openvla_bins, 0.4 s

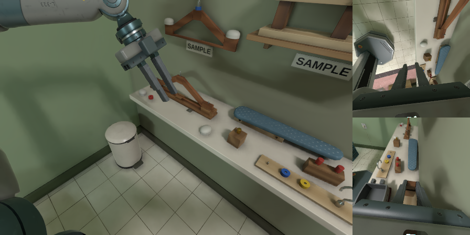R 669 125 405, -52 16 84, 72 -46 53, 31. L -23 -71 494, 48 76 44, 63 -65 43, 28. Base. Camera 1323, 0 -76 -65

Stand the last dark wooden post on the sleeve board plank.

127 127 129 128 128 128 0 128 128 128 128 128 128 55 128 128 128
